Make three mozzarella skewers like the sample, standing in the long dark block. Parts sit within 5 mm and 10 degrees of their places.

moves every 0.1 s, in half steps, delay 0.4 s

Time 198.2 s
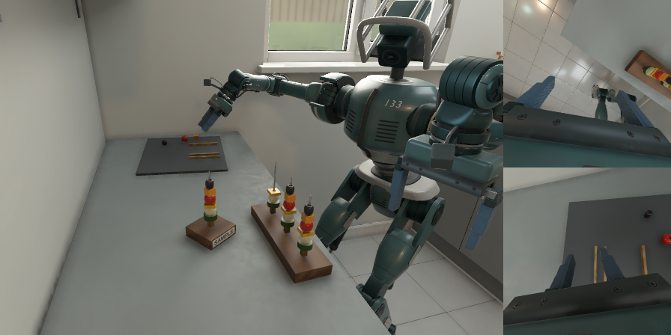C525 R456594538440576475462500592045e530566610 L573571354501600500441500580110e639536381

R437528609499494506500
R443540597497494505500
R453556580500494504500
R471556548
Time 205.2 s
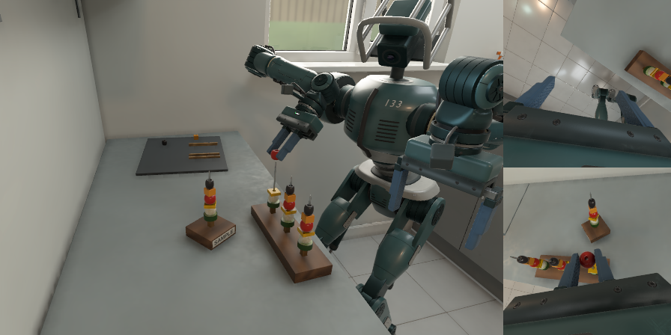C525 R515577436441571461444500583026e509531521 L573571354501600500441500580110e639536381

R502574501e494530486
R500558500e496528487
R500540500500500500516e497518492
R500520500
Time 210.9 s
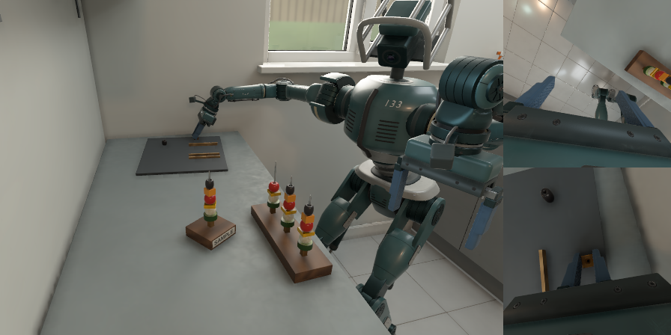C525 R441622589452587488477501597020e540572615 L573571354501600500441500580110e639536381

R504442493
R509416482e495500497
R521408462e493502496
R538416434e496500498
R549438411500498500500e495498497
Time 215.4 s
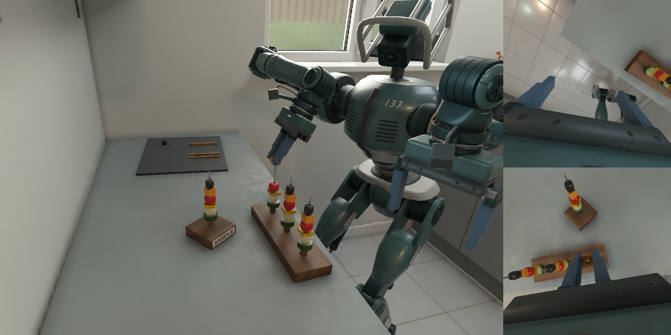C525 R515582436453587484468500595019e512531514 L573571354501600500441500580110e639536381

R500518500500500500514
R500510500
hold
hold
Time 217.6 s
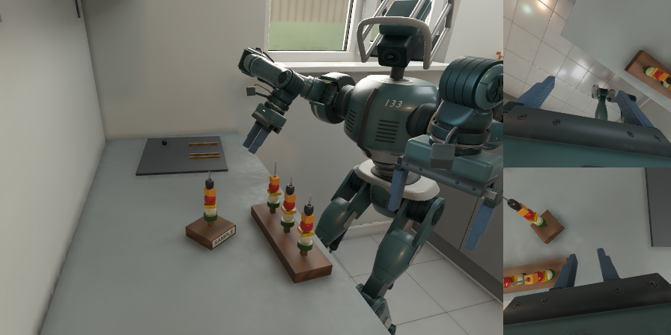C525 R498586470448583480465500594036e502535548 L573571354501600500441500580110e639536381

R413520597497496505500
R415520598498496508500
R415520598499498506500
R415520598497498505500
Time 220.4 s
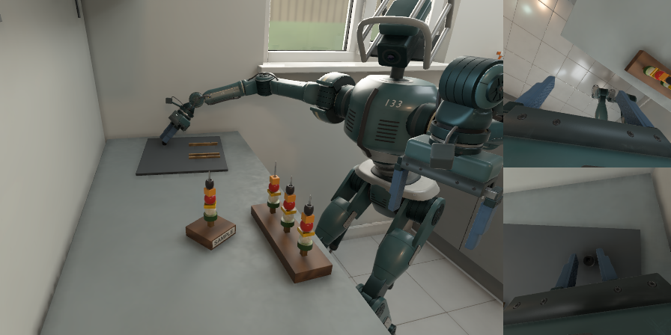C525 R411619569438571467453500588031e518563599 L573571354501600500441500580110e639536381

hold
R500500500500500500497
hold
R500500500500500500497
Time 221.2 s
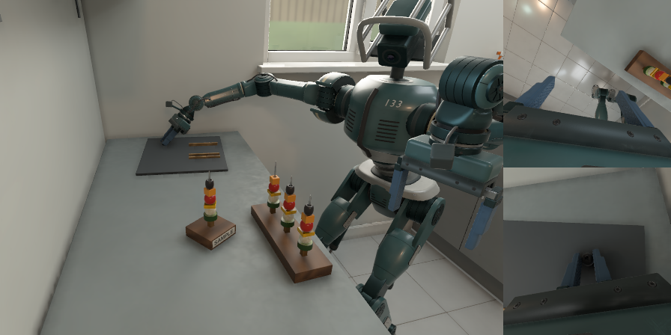C525 R411622569438571467453500588020e517563598 L573571354501600500441500580110e639536381

R512420490
R525406472
R546412449
R563430428500498500500
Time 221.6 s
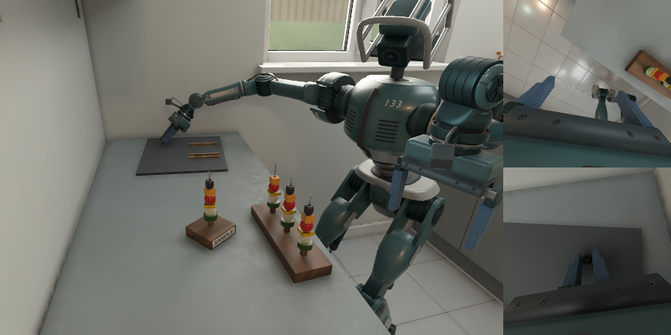C525 R411618569438571467453500588019e517563598 L573571354501600500441500580110e639536381

R574454414
R580474406500498500500
R584482403
R584484403498496499500
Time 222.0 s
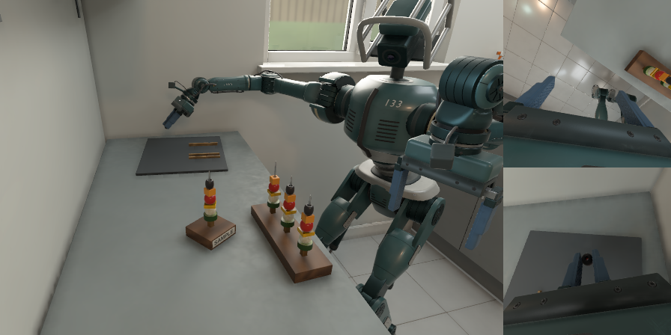C525 R419600561438571467453500588019e522562603 L573571354501600500441500580110e639536381

R585486402
R585486402
R584484403500498500500
R584486403500496500500
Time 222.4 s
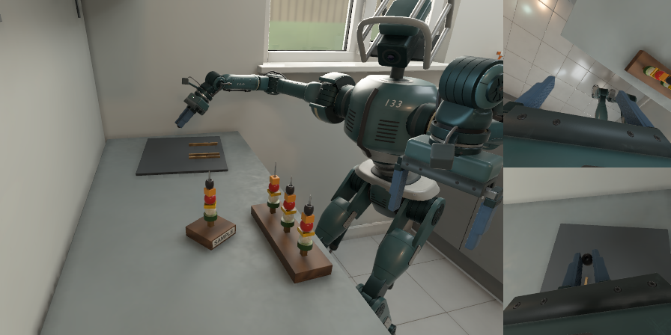C525 R436593541438571466452500588019e527564607 L573571354501600500441500580110e639536381

R584486403e463472466 Le500500500
R584484403499498497500e456460453
R583480405498498499500
R583486405
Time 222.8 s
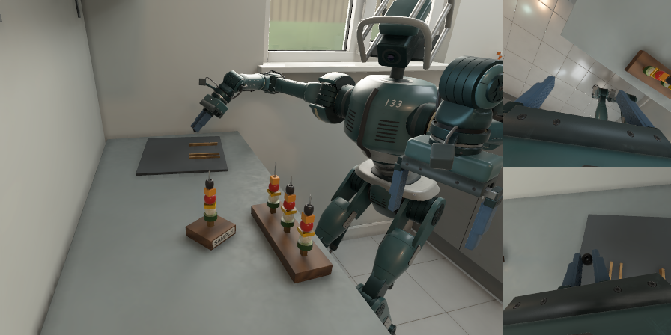C525 R454590520438571465450499587019e524562605 L573571354501600500441500580110e639536381

R584486403501496498500
R584484403e453440403
R584484403498498499500e461438391
R584484403498498499500e470442382
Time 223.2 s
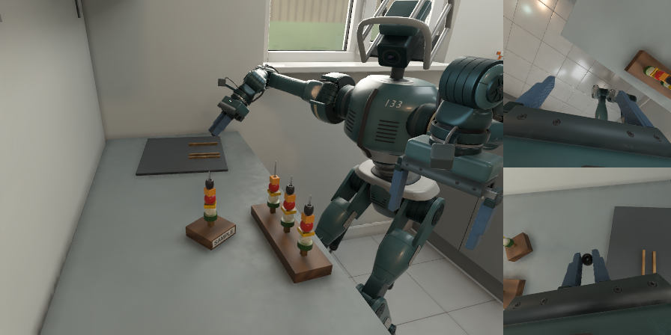C525 R473586500439570464449500586019e515555595 L573571354501600500441500580110e639536381

R584484403e479448373
R584484403500496500500e491452370
R586484404e504456368
R585484406e515462371
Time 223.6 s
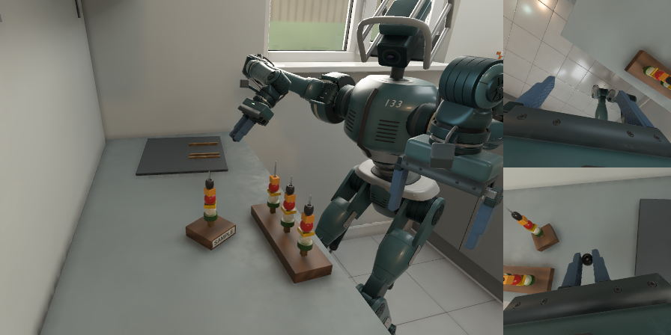C525 R493582476440571463447500585019e504540568 L573571354501600500441500580110e639536381

R579484410498498499500e526468381
R569486420500496500500
R552488441
R535494462
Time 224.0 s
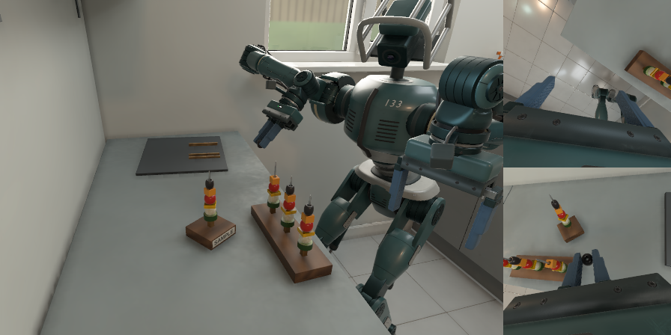C525 R509579458440571462446500584019e503532546 L573570354501600500441500580110e639536381

R516498481
hold
R500500500
hold
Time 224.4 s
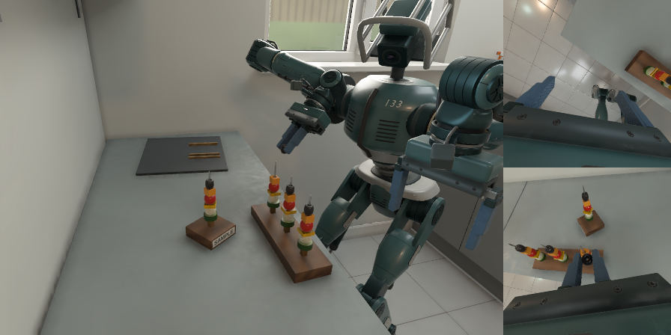C525 R523576442440571461445499584019e510527522 L573571354501600500441500580110e639536381

R496500498
R485500490
R471502481
R464504478
R466504479
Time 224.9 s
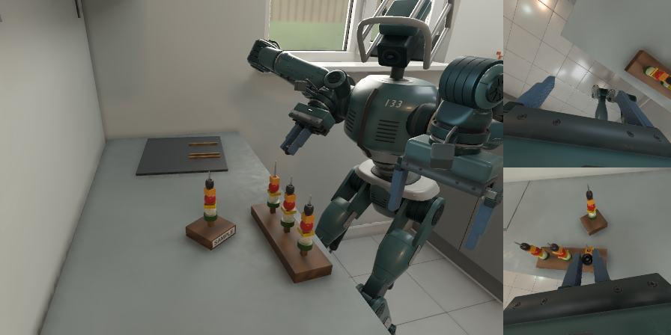C525 R524576442441570461445500583019e511526521 L573571354501600500441500580110e639536381

R479506485
R490510493
R497516496
R498526499498500499500
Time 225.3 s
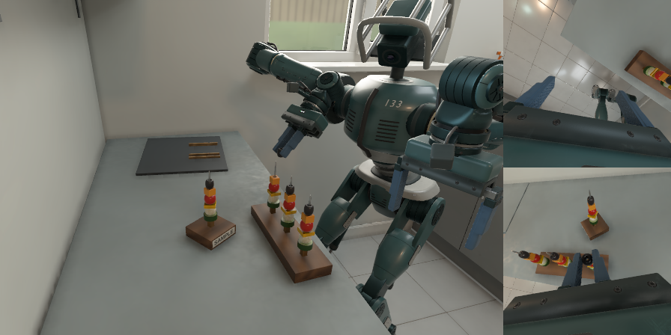C525 R518576438441571461445500583019e510528521 L573571354501600500441500580110e639536381

R500544500e496514494
R500552500
R503544499
R502528501500500500516
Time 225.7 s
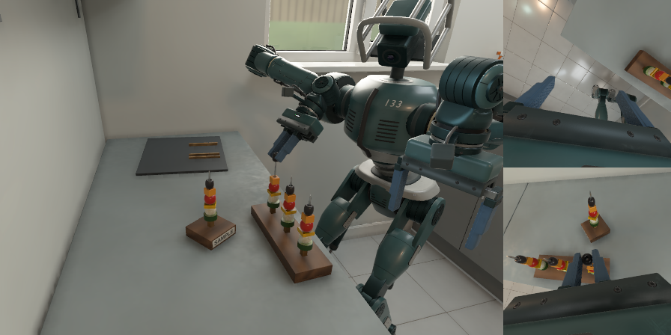C525 R516579436441571461445500583019e509530520 L573571354501600500441500580110e639536381

R500512500
hold
R500500500
hold
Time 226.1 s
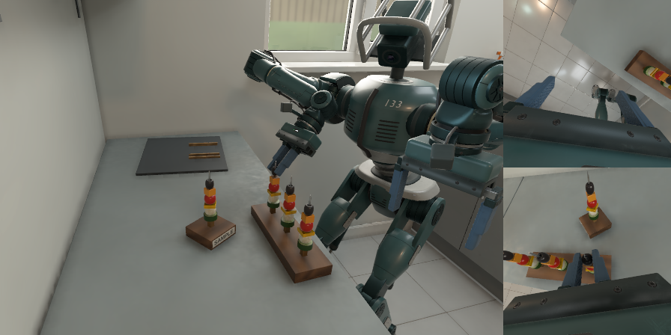C525 R516589436441570461445500583019e508534519 L573571354501600500441500580110e639536381

hold
R512486508
R526472520500500500540
R535454538500500500540
R536442554500500500540
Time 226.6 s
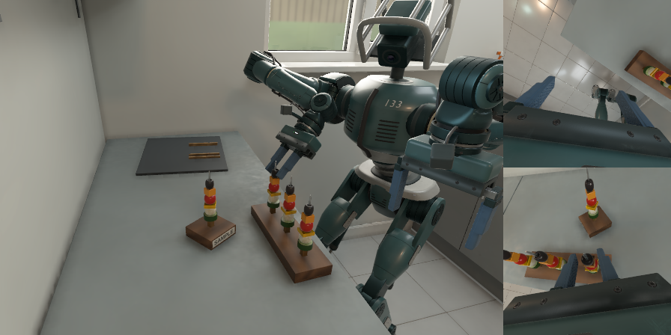C525 R516590436441570461445500584035e508535518 L573571354501600500441500580110e639536381

R529436568500500500540
R519440574502500501533e502462564
R509454563
R505468543
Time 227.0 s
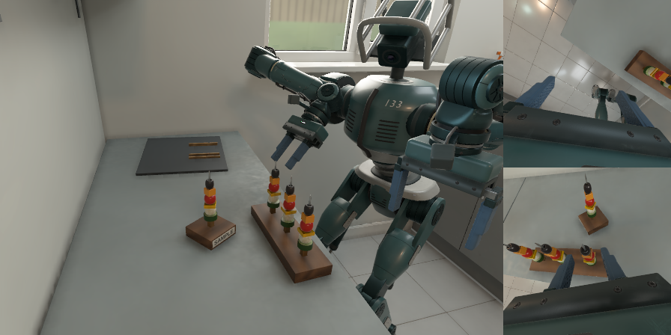C525 R521582442441570461445501583053e509531520 L573571354501600500441500580110e639536381

R503484521
R501494507
hold
hold
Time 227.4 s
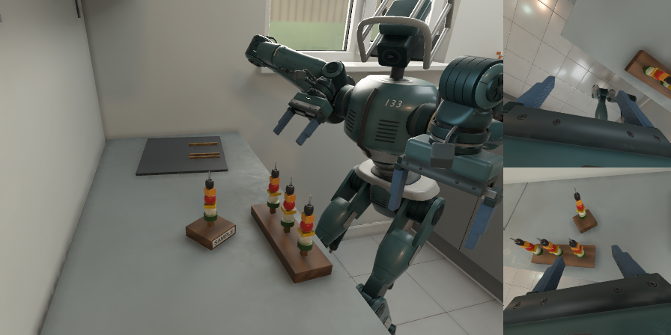C525 R525571456441570461445500583089e509524532 L573570354501600500441500580110e639536381

hold
hold
hold
hold
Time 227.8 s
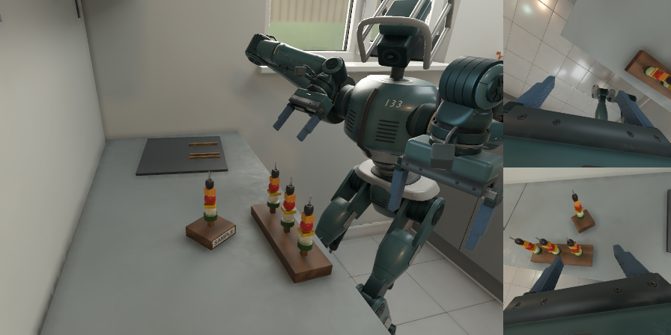C525 R525569458441570461445500583090e509523535 L573571354501600500441500580110e639536381

hold
hold
hold
hold
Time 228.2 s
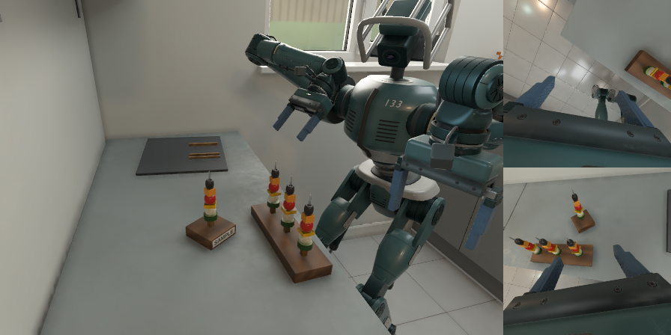C525 R525569458441571461445500583090e509523535 L573571354501600500441500580110e639536381

hold
hold
hold
hold
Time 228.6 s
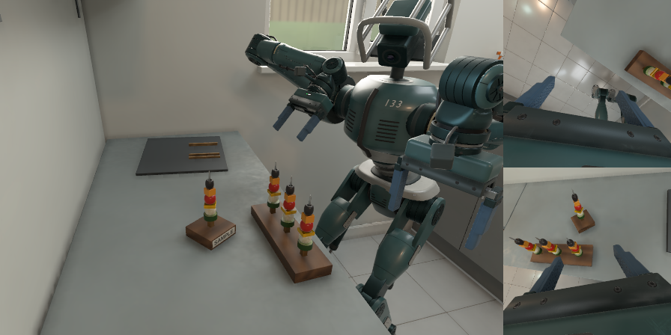C525 R525569458441571461445500583090e509523535 L573571354501600500441500580110e639536381

done
